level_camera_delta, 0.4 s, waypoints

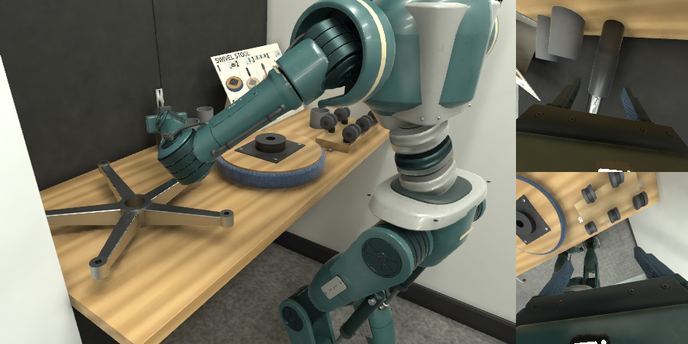R 354 163 1186, 0 100 0, 76 0 65, 110. L -286 387 1119, -33 25 91, -94 1 -34, 74. Base. Camera 507, 0 45 89, 100 -1 0

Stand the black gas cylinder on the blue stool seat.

R500500500 L479529557499499501500 B500500500
